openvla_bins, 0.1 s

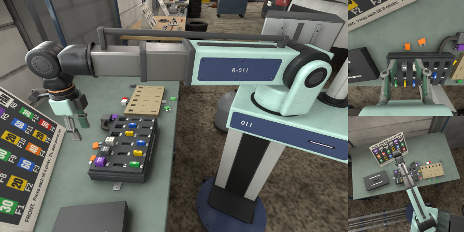R -296 45 561, 0 78 62, 4 -62 78, 46. Base. Camera 537, 0 -79 -62

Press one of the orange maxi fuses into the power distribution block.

128 128 128 128 128 128 122 128 128 128
